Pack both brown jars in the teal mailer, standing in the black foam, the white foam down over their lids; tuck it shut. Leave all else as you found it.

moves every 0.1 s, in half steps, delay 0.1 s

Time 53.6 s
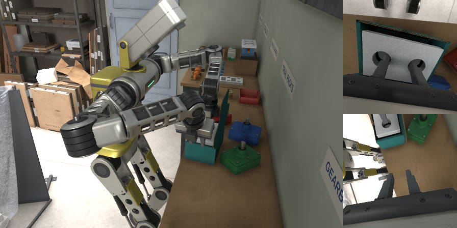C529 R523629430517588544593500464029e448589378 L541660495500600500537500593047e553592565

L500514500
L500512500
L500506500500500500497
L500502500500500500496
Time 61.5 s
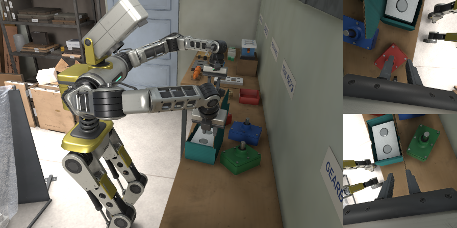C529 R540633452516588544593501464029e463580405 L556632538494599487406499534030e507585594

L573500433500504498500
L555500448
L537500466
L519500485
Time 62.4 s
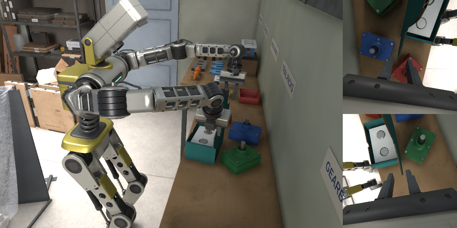C529 R541633452517588544593500463029e463580405 L569632526494599487406499535030e512587571

hold
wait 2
R506522509500498500493 L501522498500502500492
R512540516500498500487 L503544493500502500486
R512542518 L501548494
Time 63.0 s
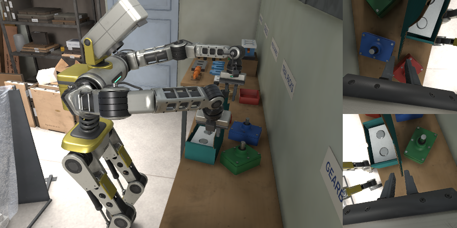C529 R542638454517588544593501464016e465581406 L570638525494599487407499536016e512589571

R508530515 L499534494
R502516508 L497516497
R500506502500500500484 L500506498500500500484
hold
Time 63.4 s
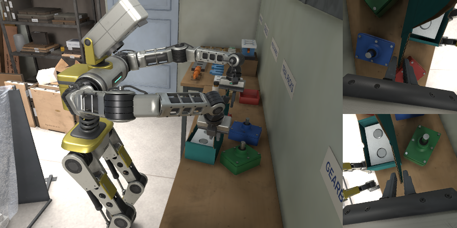C529 R543641456517588544593500464002e467583407 L569641524494599487407499536002e512591571

R498500500500502500500 L498500500500498498500
R493500504500512500500 L492500502500488498500
R489500507500524500500 L487500505500476500500
R485500508500530498500 L482500504500468500500
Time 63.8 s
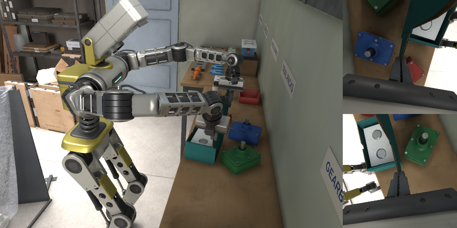C529 R541641457523588541588500453002e464581405 L567641525497599486403500524002e512591575

R484500510500534498500 L481500505500466500500
R484500512500538500500 L478500503500462498500
R485500514500540500500e483478498 L476500502500458500500
R483500516500542500500e487486497 L475502500500456500500
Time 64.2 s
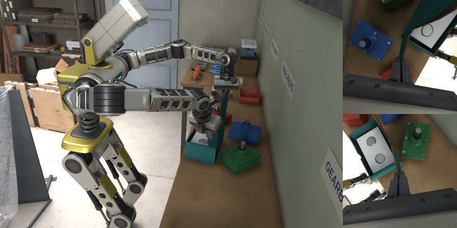C529 R538641459535588533571498429002e460576404 L562642525502599486400502495002e510589584

R483502516500544500500e491490498 L475502498500454498500
R484502520500548498500e499486506 L474502494498452499500
R487502522501550498500e508484515 L473502492498450499500
R487502524501550498500e515484521 L471502490498448499500
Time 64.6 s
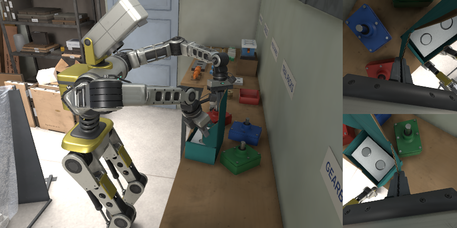C529 R534641463547587518541497409002e459573405 L557642524510599486409503459002e508586589

R490502525501550496500 L471504488497448497500
R488506528501552494500 L472506488495448495500e490480511
R490506529500552490500 L472506486492450494500
R492508529502550489500 L474508486492450492500
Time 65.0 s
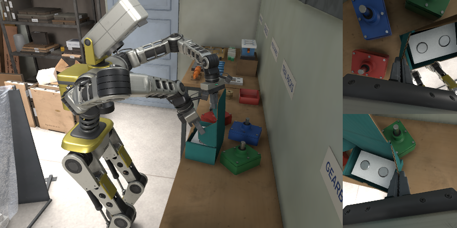C529 R532642468555584501507496400002e465568414 L551643522519597486428504431002e506582592

R494508528501548487500 L475508483490450492500
R494510526502544483500 L477512483487456489500
R491514523501540479500 L478514485486460483500
R491516521500534475500e540502563 L479518489483466481500
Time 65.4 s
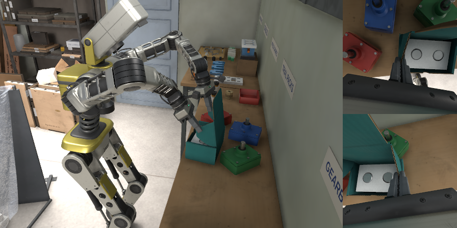C529 R531645475564574479471499404002e474567426 L546646518535592486458502409002e505580593

R490518519498528476500e538506563 L482520492483472479500
R491522512496516474500e531514554 L485522497486484477500
R487524507492506473500 L488524503488494474500
R487522505490502474500 L488524503488498474500
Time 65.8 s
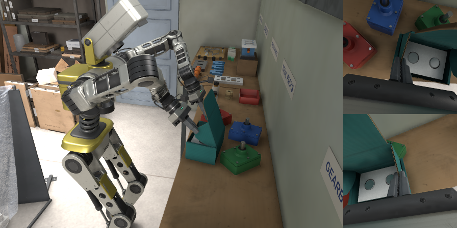C529 R529649477575560470461502408002e481569439 L543650517552584481467499406002e505581595

R489522505492502475500 L490522502490498476500
R493520504493502479500 L492522502491498478500e505520505
R494518501493502481500 L494518501491498481500
R496510501
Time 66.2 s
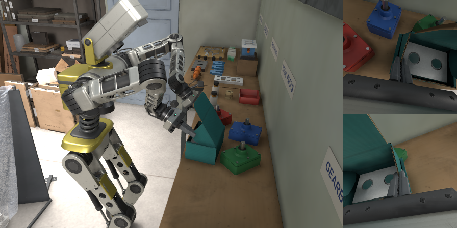C529 R527653478584542466461503408002e487576448 L541655518566571476468497405002e506586597

R498504500 L500504500498500499500
L500500500500500500500
R500502500500500500500
hold
hold
